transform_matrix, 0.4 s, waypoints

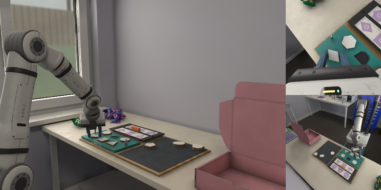R 540 181 38, 35 36 -86, 72 -69 0, 41. Camera -224 -756 417, 76 63 -16, 64 -77 -1
matrix: 0.595 0.721 0.355 0.540 0.622 -0.693 0.364 0.181 0.509 0.004 -0.861 0.038; gripper: 0.041

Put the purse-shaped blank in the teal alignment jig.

matrix: 0.694 0.587 0.416 0.557 0.507 -0.809 0.295 0.145 0.510 0.006 -0.860 0.076; gripper: 0.051
